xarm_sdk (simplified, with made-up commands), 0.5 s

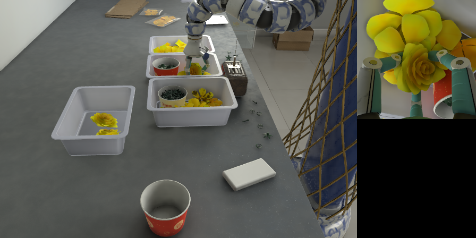R 525 -114 51, 0 0 -100, 100 -5 0, 44, tips 0 -27 146, 27 16 147, -26 15 146. Camera 593 1043 645, 0 -81 -58, -100 0 0
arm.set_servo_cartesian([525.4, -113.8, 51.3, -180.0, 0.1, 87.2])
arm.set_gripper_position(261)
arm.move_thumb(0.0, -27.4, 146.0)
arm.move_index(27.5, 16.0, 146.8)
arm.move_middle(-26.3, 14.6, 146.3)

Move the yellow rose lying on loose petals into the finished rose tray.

arm.set_servo_cartesian([525.5, -113.4, 71.0, -179.9, 0.1, 87.2])
arm.set_gripper_position(147)
arm.move_thumb(0.0, -23.0, 144.8)
arm.move_index(19.2, 11.1, 143.9)
arm.move_middle(-19.5, 10.8, 144.3)
